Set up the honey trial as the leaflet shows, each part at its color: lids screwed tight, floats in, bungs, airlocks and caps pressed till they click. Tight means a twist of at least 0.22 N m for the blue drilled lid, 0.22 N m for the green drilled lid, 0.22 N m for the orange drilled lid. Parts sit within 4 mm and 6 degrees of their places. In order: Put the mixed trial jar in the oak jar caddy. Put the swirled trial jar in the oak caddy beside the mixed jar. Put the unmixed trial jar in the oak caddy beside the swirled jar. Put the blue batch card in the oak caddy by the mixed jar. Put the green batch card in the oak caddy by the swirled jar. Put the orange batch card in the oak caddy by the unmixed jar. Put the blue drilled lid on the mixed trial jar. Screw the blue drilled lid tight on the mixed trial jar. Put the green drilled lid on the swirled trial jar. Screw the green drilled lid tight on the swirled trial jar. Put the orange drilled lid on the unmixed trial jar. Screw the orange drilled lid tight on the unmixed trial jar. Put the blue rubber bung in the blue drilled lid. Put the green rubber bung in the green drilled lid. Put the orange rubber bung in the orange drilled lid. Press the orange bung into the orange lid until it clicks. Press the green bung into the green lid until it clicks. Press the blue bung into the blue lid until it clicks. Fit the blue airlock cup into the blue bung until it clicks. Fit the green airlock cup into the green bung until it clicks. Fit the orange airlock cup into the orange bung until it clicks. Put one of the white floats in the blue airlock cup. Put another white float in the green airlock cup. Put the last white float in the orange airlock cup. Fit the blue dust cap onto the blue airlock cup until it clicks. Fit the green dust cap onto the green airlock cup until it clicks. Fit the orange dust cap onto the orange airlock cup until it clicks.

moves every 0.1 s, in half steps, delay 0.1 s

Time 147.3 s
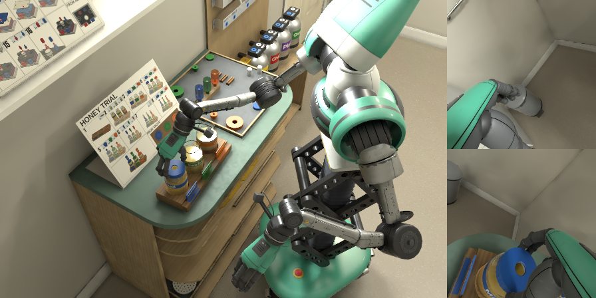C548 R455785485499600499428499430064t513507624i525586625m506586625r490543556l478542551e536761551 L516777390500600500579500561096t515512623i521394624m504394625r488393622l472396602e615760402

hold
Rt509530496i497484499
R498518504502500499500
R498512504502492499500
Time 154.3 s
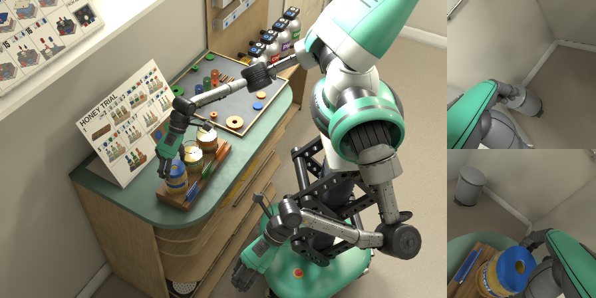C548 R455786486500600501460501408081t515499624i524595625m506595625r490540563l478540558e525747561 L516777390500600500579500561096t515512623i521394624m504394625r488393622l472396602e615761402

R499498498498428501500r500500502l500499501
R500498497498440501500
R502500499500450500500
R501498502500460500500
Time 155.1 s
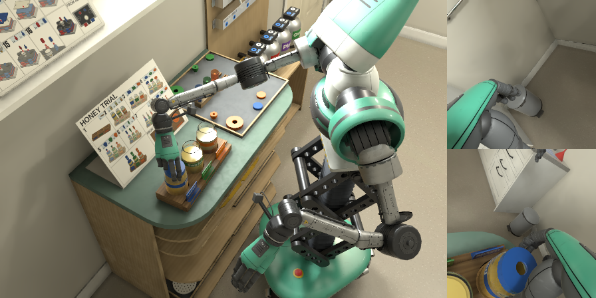C548 R455785486500600499523499403080t515499624i524594625m506594625r490540566l478539559e520730545 L516778390500600500579500561096t515512623i521394624m504394625r488393622l472396602e615761402

hold
Rt500504500i500495500m500496500
Rt500510500i500489500m500490500
Rt500512500i500487500m500488500
Rt500511500i500501500m500501500
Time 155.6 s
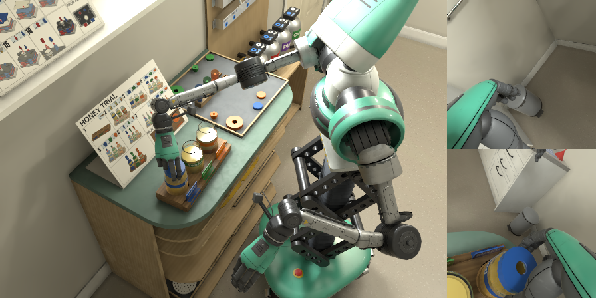C548 R455785486500600500523500403069t515505624i524588625m506589625r490540566l478539559e520730545 L516778390500600500579500561096t515512623i521394624m504394625r488393622l472396602e615761402

Rt500502500i500498500m500499500
Rt501513500i499492500m500493499r500501498l501501499
Rt501522498i499483500m500484498r500500497l501501497
Rt502528496i498482499m500483497
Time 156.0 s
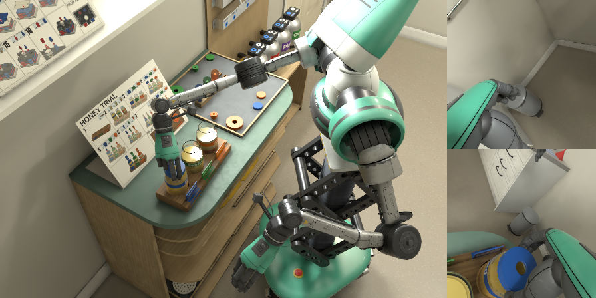C548 R455785486500600500523500403066t515508625i524588625m506589625r490540565l479539559e520730545 L516778390500600500579500561096t515512623i521394624m504394625r488393622l472396602e615761402

R498500501501506502500t502529496r500500497l501500497e498502515
R497504503501522502500i498483499r500500497l500500498e497524545
R498508504500534500500l500500498
R500514503499540498500r500500497l500500498
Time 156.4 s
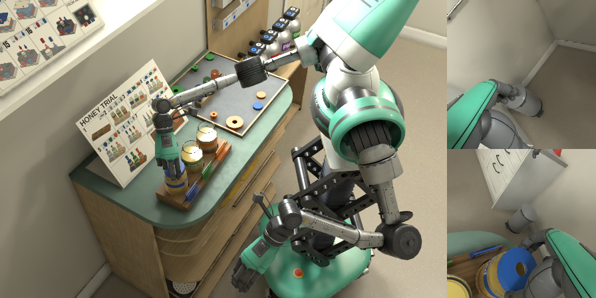C548 R455785486500600500513500401064t514508625i524587625m507588625r490540561l479540555e520735553 L516778390500600500579500561096t515512623i521394624m504394625r488393622l472396602e615760402

R498516504500542500500
R495520504500542500500t505529496m499483498r500501497l500501498
R494522505500544500500t508528496m498483497l500501498
R494522505502550499500
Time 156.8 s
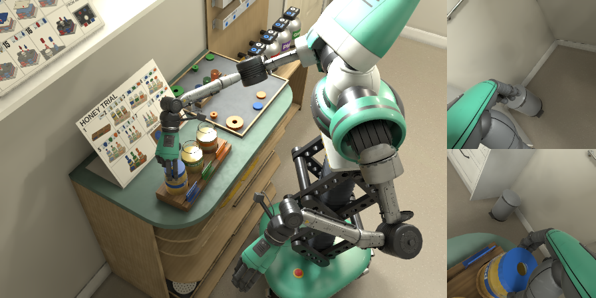C548 R456786485499600499484499401064t510508624i526586625m507588625r490540558l479540553e522741562 L516777390500600500579500561096t515512623i521394624m504394625r488393622l472396602e615760402

R494522505500554497500t510529496r500501499l500501499
R495522507499556498500
R498518501500552500500e532558494
R499518498500546500500t507530496i496483499m500486498r499501499l500500499e556592443
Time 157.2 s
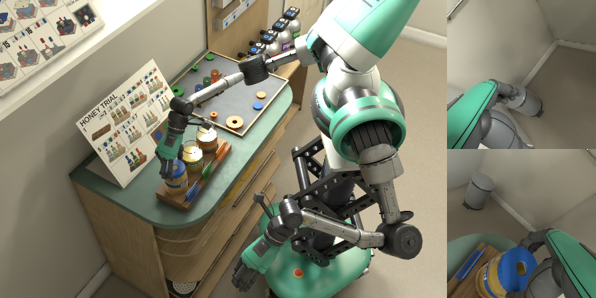C548 R455786485499600499449499414064t514508624i526587625m506587625r490541557l478542552e526748566 L516777390500600500579500561096t515512623i521394624m504394625r488393622l472396602e615760402

R497518503502542499500e569592415
R498520507502536499500t503530496i497485499r499502499e562564422
R498522507502522499500e537534454
hold
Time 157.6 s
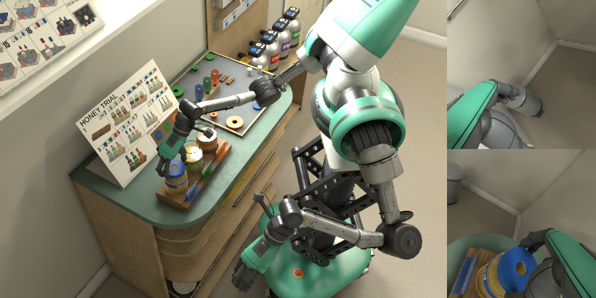C548 R455786485499600499429499430064t512507624i526586625m505586625r490543556l478541551e537761551 L516777390500600500579500561096t515512623i521394624m504394625r488393622l472396602e615760402

hold
hold
R497514508502496499500t507530496m500486498
R497508508502490499500e492494512
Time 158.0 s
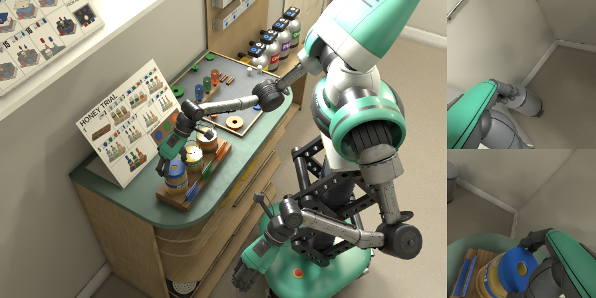C548 R455786485499600499428499430064t511508624i526586625m506586625r489543556l478541551e536761551 L516777390500600500579500561096t515512623i521394624m504394625r488393622l472396602e615760402

R497504505502486499500e488490516
R497500505502486499500
hold
R500500503500498500500t500529496i497483499
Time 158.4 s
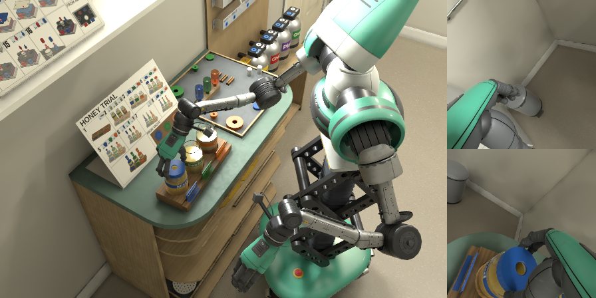C548 R455786486500600500436500423064t517508624i525587625m505586625r489543556l478541551e534759553 L516778390500600500579500561096t515512623i521394624m504394625r488393622l472396602e615760402

hold
R500500503
Rt499522498i498488500m501490499
Rt500508500i499496500m500496500
Rt500499500i500501500m500501500
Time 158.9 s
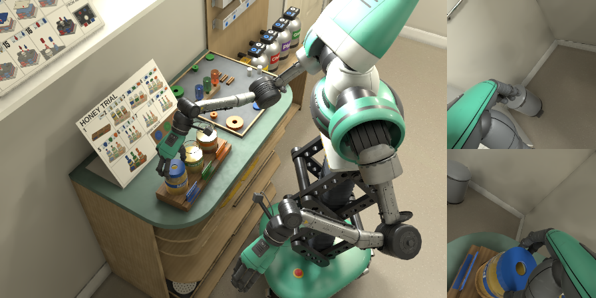C548 R455786486500600500436500423065t516507624i525588625m505587625r489543556l478541551e534759553 L516777390500600500579500561096t515512623i521394624m504394625r488393622l472396602e615760402

Rt500499500i500501500m500501500
Rt500498500i500501500m500502500
Rt500498500i500502500m500502500
Rt500494500i499505500m500505500r500499501l500499501
Rt499493500i498507500m501507500r500499502
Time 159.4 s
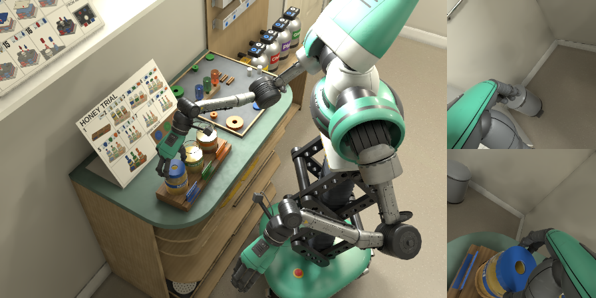C548 R455786486500600500436500423071t516504624i526591625m505589625r490543556l478541551e534759553 L516778390500600500579500561096t515512623i521394624m504394625r488393622l472396602e615760402

Rt499495500m501504500r500498506l500499504
Rt499498500i499500500r500499504l501499504
R502500499500494500500r500499507l501499506e494494511
R502500499500466500500e476474521
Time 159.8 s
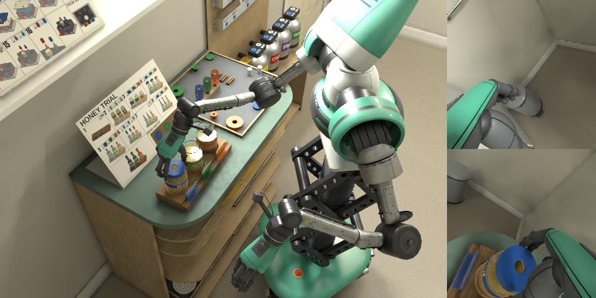C548 R455786486500600500436500423082t515498624i524596625m506595625r490541561l478540555e534758554 L516777390500600500579500561096t515512623i521394624m504394625r488393622l472396602e615760402

R498500501500436500500t500501500r500499504l501500504
R498498501500422500500
R502500499499420498500e457432482
R502498499499432498500r500500501e460424482
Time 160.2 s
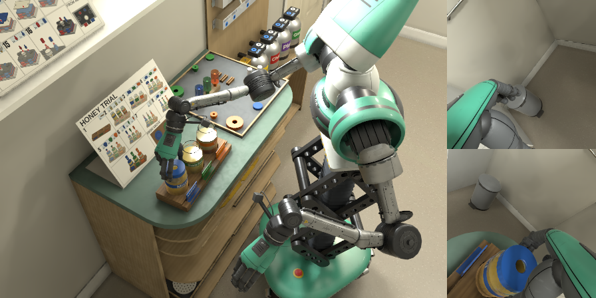C548 R455786486500600501478500402080t515499624i524595625m506594625r490540565l479539559e526747553 L516777390500600500579500561096t515512623i521394624m504394625r488393622l472396602e615760402

R498498501500446500500
R500498500500452500500e476418452
R501498502500464500500
hold
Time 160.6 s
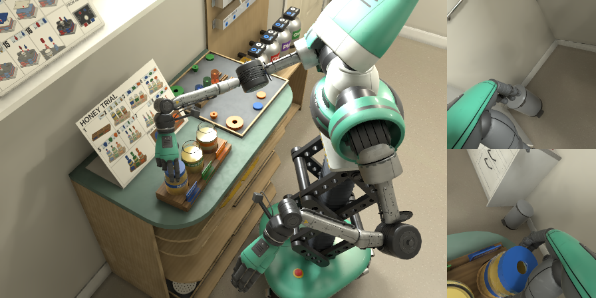C548 R455786486500600500519500402080t515499624i524595625m506594625r490540566l479539560e520731545 L516777390500600500579500561096t515512623i521394624m504394625r488393622l472396602e615760402

hold
R500500500
hold
Rt500501500
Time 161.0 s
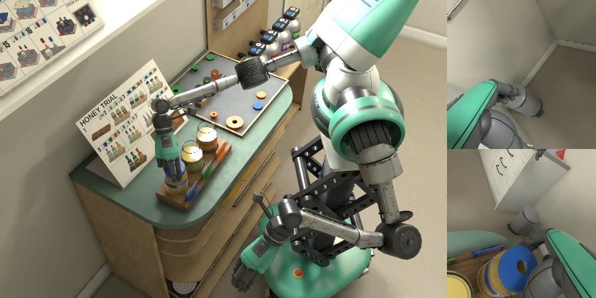C548 R455786486500600500522500403080t515499624i524595625m506594625r490540566l479539560e520730544 L516777390500600500579500561096t515512623i521394624m504394625r488393622l472396602e615760402

Rt500506500i500494500m500494500
Rt500512500i500488500m500488500
Rt499512500i500488500m500488500
Rt499511500i500501500m500501500
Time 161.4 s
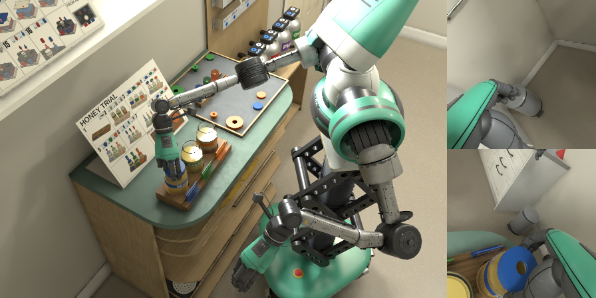C548 R455786486500600500522500403067t515506624i524588625m506588625r490540566l479539560e520730544 L516778390500600500579500561096t515512623i521394624m504394625r488393622l472396602e615760402

Rt500507500i499498500m500498499r500500499
Rt501517499i499491500m500491499r500500497l500500498
Rt502526497i499483500m500483498
Rt502527496i499482499r500500497l501500497
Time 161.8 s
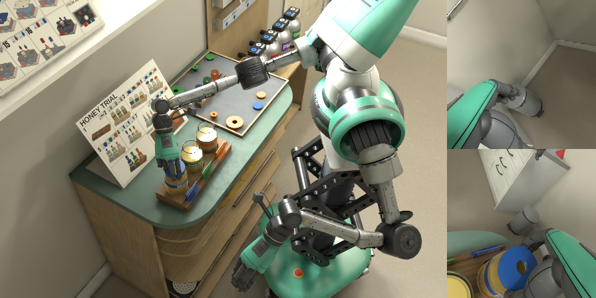C548 R455786486500600500522500403065t515509625i524589625m506589625r490540564l479540558e520730544 L516778390500600500579500561096t515512623i521394624m504394625r488393622l472396602e615760402

R497498503500512500500t502529496i498482499m500483497r500500497
R497500503500532500500l501501498e502546562
R500500503499544498500r500500497l500500498
R503502503499554498500i498484499l500500498
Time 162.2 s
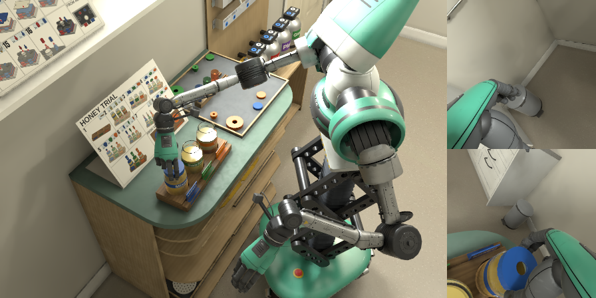C548 R455786486500600500503500400064t515508625i524588625m506588625r490540561l479540555e521737554 L516778390500600500579500561096t515512623i521394624m504394625r488393622l472396602e615760402

R500502503498566501500r500501497l500500498
R500502500498572501500
R500502500500568500500t502530495r500501497l500501498
R500502500500562500500e525544505
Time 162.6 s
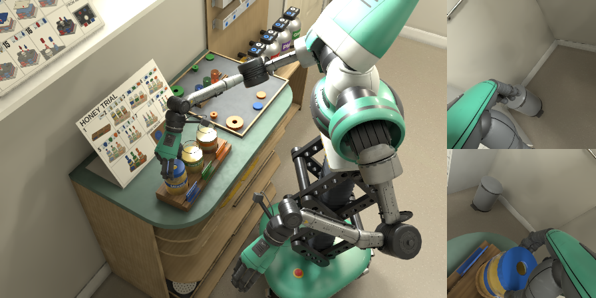C548 R455786486500600501455500411064t515508625i524587625m506587625r490541558l478540553e524745566 L516777390500600500579500561096t515512623i521394624m504394625r488393622l472396602e615760402

R498502501497540500500e526544488
Rr500501499l500501499
hold
hold
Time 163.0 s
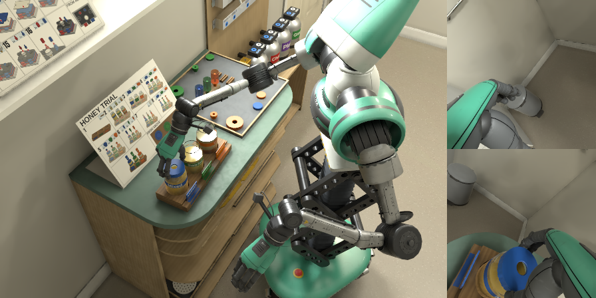C548 R455786486500600500440500420065t515508624i524587625m506588625r490542556l478542551e528751564 L516778390500600500579500561096t515512623i521394624m504394625r488393622l472396602e615760402

Rt502517499i499491500m500491499
Rt500501500i500499500m500499500
R498502501500502500500t500499500i500501500m500501500r500499500
Rt500499500i500502500m500502500
Rt500499500i500502500m500502500
Rt500498500i499502500m500502500
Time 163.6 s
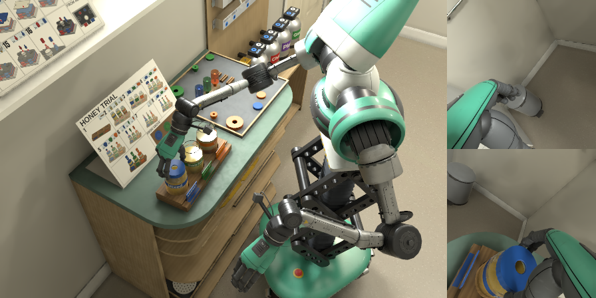C548 R455786486500600500440500420070t515505624i525590625m506590625r490541556l478542551e528751564 L516778390500600500579500561096t515512623i521394624m504394625r488393622l472396602e615760402

Rt500492500i499507500m500507500r500500503l501498502
Rt500494500i499507500m500505500r500499504l500499503
Ri499503500m500502500r500501505l500498505
Ri500498500r500500505l500499503
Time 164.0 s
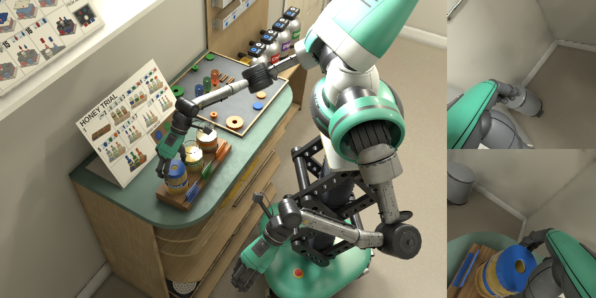C548 R455786486500600500439500420082t515499624i524597625m506595625r490540560l478540555e528751564 L516778390500600500579500561096t515512623i521394624m504394625r488393622l472396602e615760402

R500498500500484500500r500500504l500500502
R500498500501454502500r500499503l501500502
R500498500501432502500r500500502
R500498500500424500500r500500502
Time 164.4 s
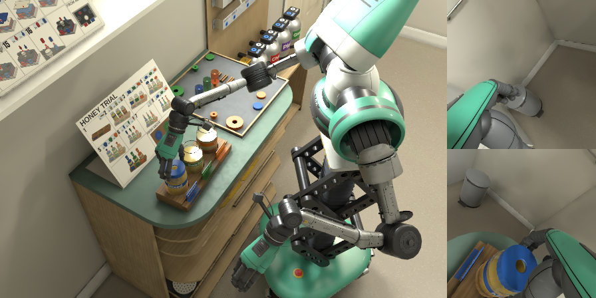C548 R455786486499600500465500406080t515499624i524594625m506594625r490540565l479539558e525747562 L516777390500600500579500561096t515512623i521394624m504394625r488393622l472396602e615760402

R502498499499428498500l500500502
R500498497500440500500
R502500499500450500500
R500500500500458500500
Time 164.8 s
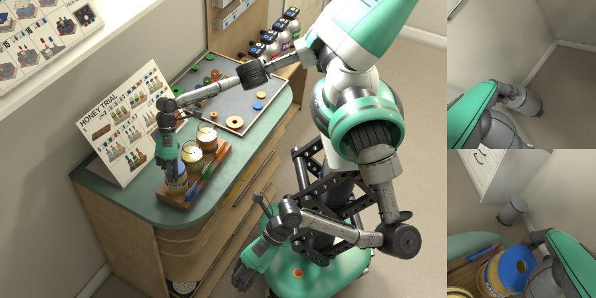C548 R455786486500600500512500401080t515499624i524594625m506594625r490540566l479539559e521736550 L516778390500600500579500561096t515512623i521394624m504394625r488393622l472396602e615760402

R498498501501474502500
R501498502
hold
hold
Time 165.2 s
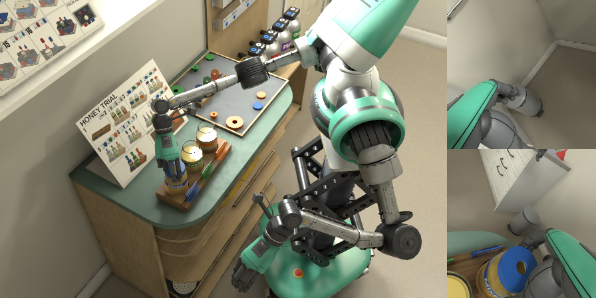C548 R455786486500600500523500403080t515499624i524594625m506594625r490540566l479539559e520730545 L516778390500600500579500561096t515512623i521394624m504394625r488393622l472396602e615760402

hold
hold
Rt500506500i500494500m500494500
Rt500511500i500488500m500489500
Rt500512500i500488500m500488500
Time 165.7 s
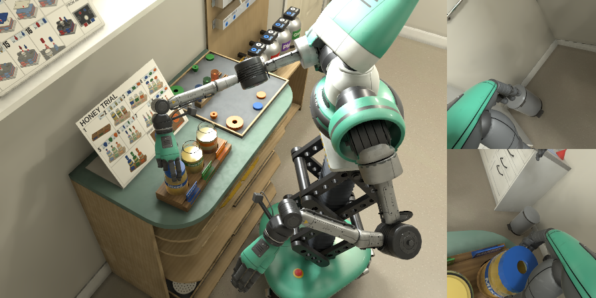C548 R455786486500600500523500403071t515504624i524590625m506590625r490540566l479539559e520730545 L516778390500600500579500561096t515512623i521394624m504394625r488393622l472396602e615760402

Rt500511500i500501500m500501500
Rt500505500i499498500m500498500
Rt501516499i499491500m500492499r500500497l500500498
Rt502524497i498482499m500483497
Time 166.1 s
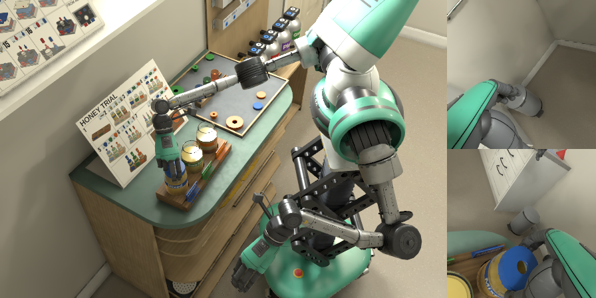C548 R455786486500600500523500403066t515508624i524589625m506590626r490540566l478539559e520730545 L516778390500600500579500561096t515512623i521394624m504394625r488393622l472396602e615760402

Rt502527496i499482499m500483497l501500497
R497500503500510500500t502528496i499481499m500482497r500500497e497508521
R497504503500524500500l501501498e498530552
R500510503499536498500i498482499r500500497l501500498
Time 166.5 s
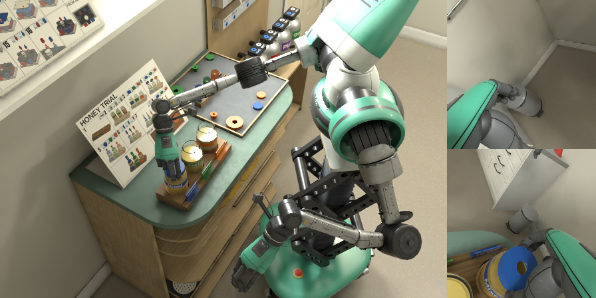C548 R455786486499600500515501401064t514508625i525587625m507588625r490540562l479540556e520732549 L516778390500600500579500561096t515512623i521394624m504394625r488393622l472396602e615760402

R501514502499540498500t503529496i497483499r500500497l500500498
R498516504500542500500
R495520504500542500500t507529496r500501497l500500498
R495522504500544500500
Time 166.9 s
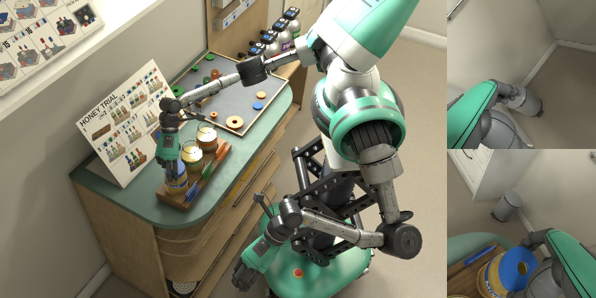C548 R456787485499600500486500401064t510508624i525587625m508588625r491540559l479540554e522740560 L516777390500600500579500561096t515512623i521394624m504394625r488393622l472396602e615760402

R495522507499550498500t510530496m498483498l500501498
R497520505499556498500m498484498r499501498
R498522504499558498500e517530525
R499518498500550500500e538566483
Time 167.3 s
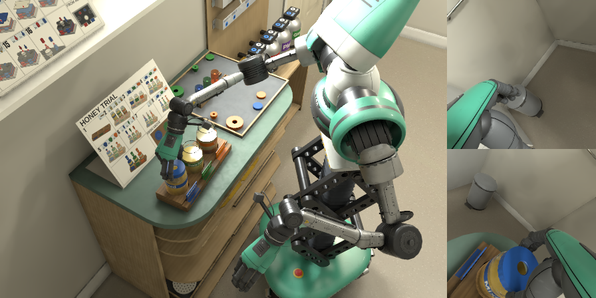C548 R455787485499600500451499413064t514507624i525587625m507587625r490542556l478541552e524744567 L516777390500600500579500561096t515512623i521394624m504394625r488393622l472396602e615760402

R498518501500542500500t503530496i498484499m499485498r500502499l500501499e561596436
R498520504500540497500e571590414
R497522508502534499500e559558427
R497522508502520499500e534528463
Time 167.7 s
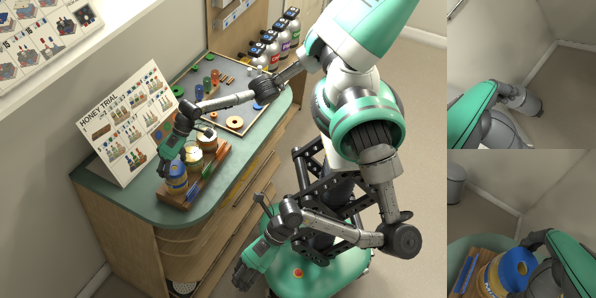C548 R455787485499600499430499429064t510507624i525585625m507586625r490543555l478542551e536760552 L516777390500600500579500561096t515512623i521394624m504394625r488393622l472396602e615760402

Rt509531496i497486499
hold
hold
R497516508502498499500t506517499i498492500m499491499
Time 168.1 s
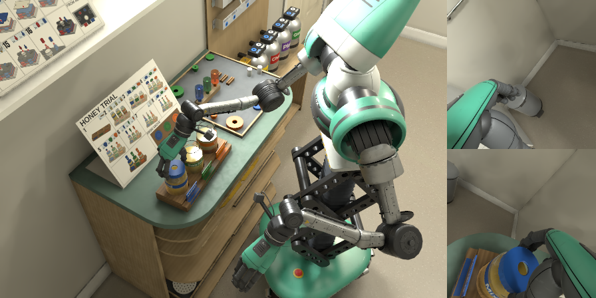C548 R455787485499600499428499430064t509507624i526586625m507587625r490543555l478542551e537761551 L516777390500600500579500561096t515512623i521394624m504394625r488393622l472396602e615760402

R497510508502490499500t500502500i500499500m500499500e492496512
R495504507502488499500t499499500i500501500m500501500e486490518
R497500505502488499500t498498500i500501500m500501500e488488516
R500496506500492500500t498498500i500501500m500502500
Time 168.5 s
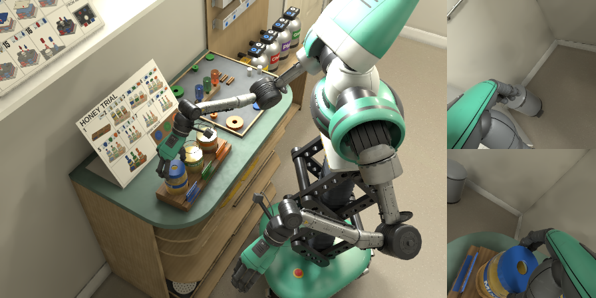C548 R455787486500600500435500424068t510506624i526589625m507588625r490543555l478542551e534759553 L515778390500600500579500561096t515512623i521394624m504394625r488393622l472396602e615760402

Rt499497500i500501500m500502500
Rt502493500i499507500m500507500r500499502l500499501
Rt504490500i497511500m500510500r500498506l501498505
Rt505492500i497509500m499508500r500498504l500499504
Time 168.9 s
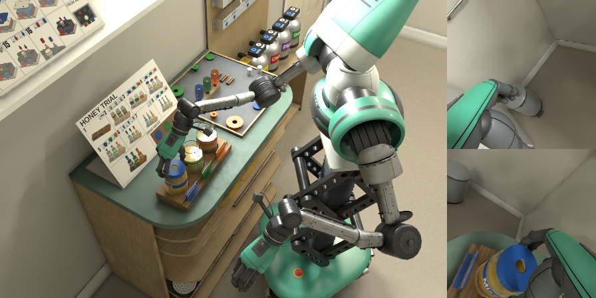C548 R455786486500600500436500423082t511499624i525596625m507595625r490542558l478541552e534759554 L516777390500600500579500561096t515512623i521394624m504394625r488393622l472396602e615760402

Ri498503500m499503500r500497504l501498504
R500496500i500498500r500498504l501498503
R502480499t501500500l501499503e489490509
R502460499e479478516
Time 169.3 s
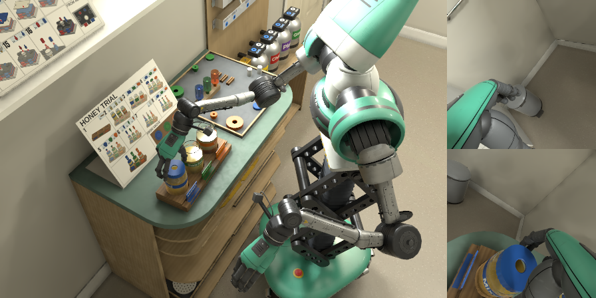C548 R455785486500600500436500423089t514495624i524598625m506599625r490539563l479538557e533758555 L516778390500600500579500561096t515512623i521394624m504394625r488393622l472396602e615760402

R498442501500494500500r500500502l500500501e475472511
R500434500500488500500l500500501
R500442500500486500500l500500501
R500454500500488500500r500501501
